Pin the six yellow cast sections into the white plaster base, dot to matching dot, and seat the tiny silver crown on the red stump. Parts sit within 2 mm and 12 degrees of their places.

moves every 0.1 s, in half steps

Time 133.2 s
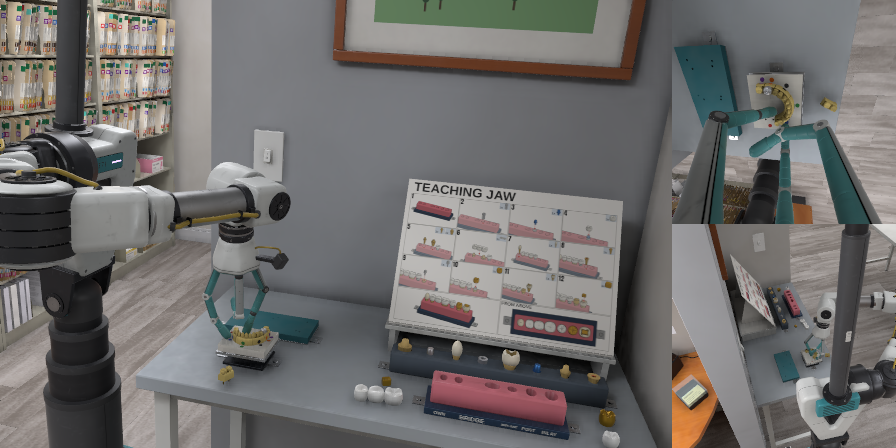C517 R462633502499599514431510429039t500480699i465480645m486510700e415556417

hold
Rm499499500
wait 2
R497492503
R495486502
R490470502
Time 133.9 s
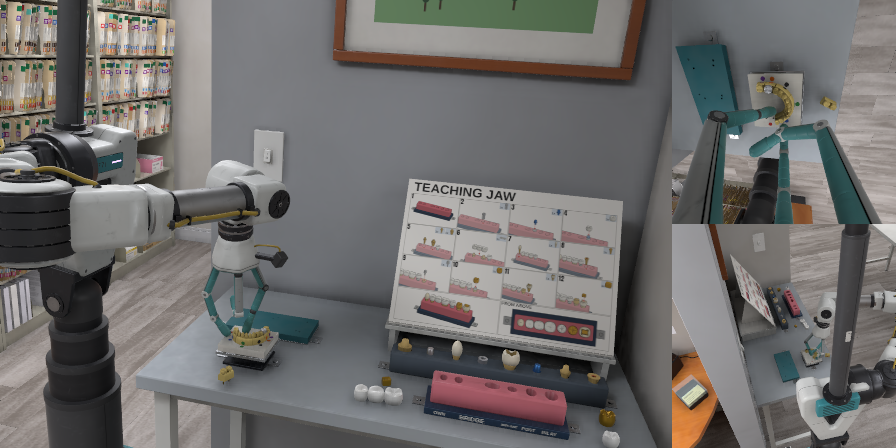C517 R462632502499599514431510429039t500480699i465480645m485509700e415555417

R488458499500504500500
R489448490500518500500
R490446478498536501500
R492454462499558503500
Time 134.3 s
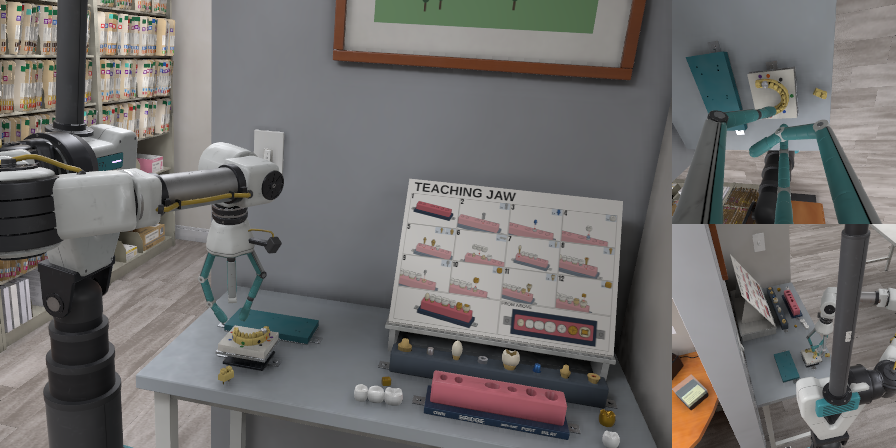C517 R461624499501599514422510438039t500480699i465480645m485509700e412552415

R490468449499576503500e439484472
R493490440500588504500e431494468
R492510438502592504500e430500470
R493534442501586502500
